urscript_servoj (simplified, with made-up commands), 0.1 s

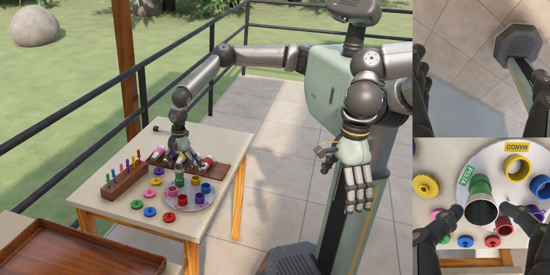R joints 93 25 -117 71 -63 13 -13, 629 -193 112, 1 7 -100, -87 49 2, 45, tips 0 -32 145, 23 98 133, 0 31 146, -23 98 133. L joints 15 137 -6 125 -70 43 -146, 337 449 437, 0 0 -100, 0 -100 0, 126, tips 0 76 145, 23 -74 147, 0 -74 147, -23 -74 147. Torso joints 790. Base. Camera 834 1042 974, -22 -84 -50, -97 24 1
right: servoj([1.6195, 0.4378, -2.0361, 1.2357, -1.1010, 0.2186, -0.2255])
right: rq_move(164)
right: set_thumb([0.000, -0.032, 0.145])
right: set_index([0.023, 0.098, 0.133])
right: set_middle([0.000, 0.031, 0.146])
right: set_ring([-0.023, 0.098, 0.133])
left: servoj([0.2659, 2.3880, -0.1049, 2.1789, -1.2260, 0.7579, -2.5542])
left: rq_move(0)
left: set_thumb([0.000, 0.076, 0.145])
left: set_index([0.023, -0.074, 0.147])
left: set_middle([0.000, -0.074, 0.147])
left: set_ring([-0.023, -0.074, 0.147])
set_torso([0.790])
set_base([0.000, 0.000, 0.0000])

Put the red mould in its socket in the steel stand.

right: servoj([1.6555, 0.5086, -2.0572, 1.3488, -1.0967, 0.2058, -0.1866])
right: set_index([0.023, 0.102, 0.129])
right: set_ring([-0.023, 0.102, 0.129])
left: servoj([0.2673, 2.3923, -0.1024, 2.1762, -1.2283, 0.7642, -2.5570])
set_torso([0.787])
set_base([0.000, 0.000, 0.0004])
